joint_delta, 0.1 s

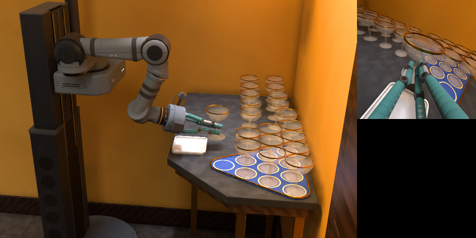R joints 89 -94 80 124 28 -120 155, 559 -53 79, 91 29 -28, 39 -40 83, 15. Torso joints 819. Base. Camera 672 -1604 801, -15 90 -40, 99 17 1

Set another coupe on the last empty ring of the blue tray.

R520586505490418515467495 B500500500
